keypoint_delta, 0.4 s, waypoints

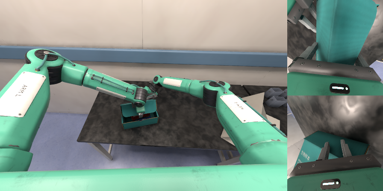R -7 666 519, -58 75 -31, 75 65 16, 35. L -30 600 408, -5 95 30, 19 31 -93, 102. Base. Head -1 49. Camera 729, 0 75 66, 100 0 0

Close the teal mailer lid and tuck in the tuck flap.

R500501499498497497504503499 L498507505500497493502510487 B500500500
